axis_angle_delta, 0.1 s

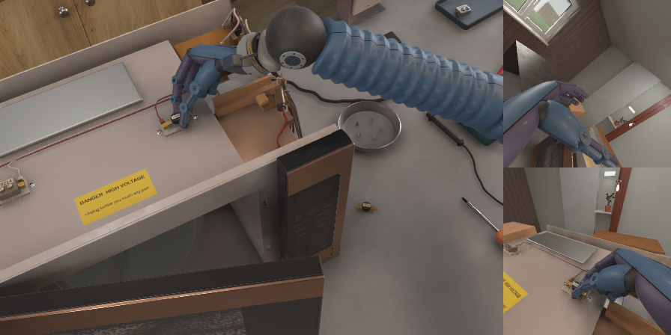R 930 -450 326, 33 57 -75, 90 -44 5, 0, tips 17 28 145, 14 51 141, 7 36 67, -9 36 58. L 656 45 637, 65 -75 9, -76 -65 5, 116, tips 15 27 139, 23 -111 142, 6 -111 142, -11 -111 137. Camera 520 33 1037, 30 -50 -82, -90 -44 -6

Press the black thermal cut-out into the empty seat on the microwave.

right position: 0.1 0.2 0.0; rotation: -0.74 0.57 -0.36 0.3; gripper: 0.0; thumb: -0.1 2.7 -0.3; index: 0.5 -2.3 -1.1; middle: 0.0 0.0 0.0; ring: 0.0 0.0 0.0
left position: 0.0 0.1 0.0; rotation: -0.76 -0.64 0.14 0.1
